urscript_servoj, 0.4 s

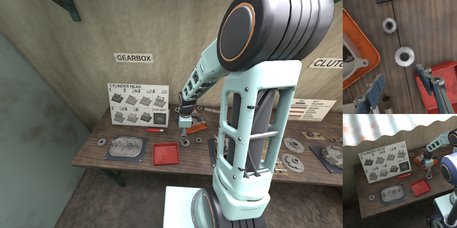R joints -8 21 7 126 -4 32 -75, 402 93 89, 1 1 -100, -100 -6 -1, 73. Torso joints 388. Base. Camera 0 139 685, 69 4 -73, 5 -100 0
servoj([-0.1360, 0.3745, 0.1208, 2.2021, -0.0761, 0.5541, -1.3164])
rq_move(120)
set_torso([0.388])
set_base([0.000, 0.000, 0.0000])

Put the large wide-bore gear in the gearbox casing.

servoj([-0.1179, 0.4354, 0.0799, 2.3060, -0.0955, 0.3924, -1.2815])
